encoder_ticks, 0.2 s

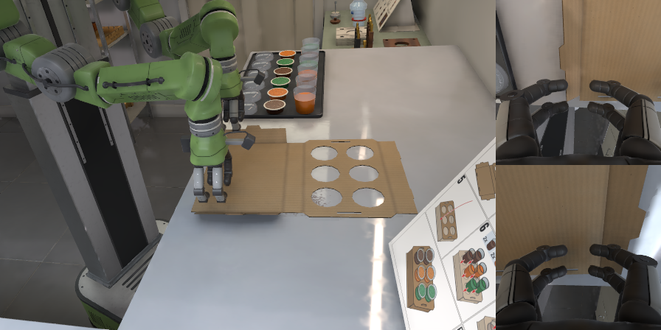R joints -9 -13 73 39 138 122 -148, 512 -130 22, 0 0 -100, 42 -91 0, 29, tips 18 -22 131, 18 23 132, -18 22 133, -18 -26 133. L joints -20 -26 63 76 121 147 -104, 418 74 51, 1 -1 -100, 42 -91 2, 28, tips 18 22 131, 18 -22 131, -18 -22 131, -18 22 131. Torso joints 744. Base. Camera 964 -643 545, -48 67 -56, 85 53 -9
1947,1902,2879,2486,3618,3437,363,29,18,-22,131,18,23,132,-18,22,133,-18,-26,133,1822,1756,2765,2909,3430,3717,864,28,18,22,131,18,-22,131,-18,-22,131,-18,22,131,744,0,0,2048

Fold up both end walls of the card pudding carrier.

1981,1920,2910,2460,3596,3475,306,28,18,-22,130,18,22,131,-18,22,131,-18,-23,131,1831,1744,2779,2902,3418,3727,845,28,18,22,131,18,-22,131,-18,-23,131,-18,22,130,745,0,0,2048
